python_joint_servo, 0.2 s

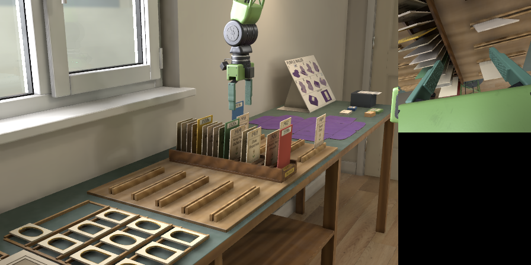R joints -4 48 114 1 18 -9, 785 56 197, 0 0 -100, 22 -98 0, 104. Torso joints 816. Camera -266 1244 489, 71 -66 -24, -69 -73 -2
arm.servo_j([-0.076, 0.837, 1.996, 0.011, 0.313, -0.156])
arm.gripper.move(0.104)
torso.move(0.816)

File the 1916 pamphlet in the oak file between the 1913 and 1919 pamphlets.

arm.servo_j([-0.023, 0.871, 1.933, 0.002, 0.339, -0.201])
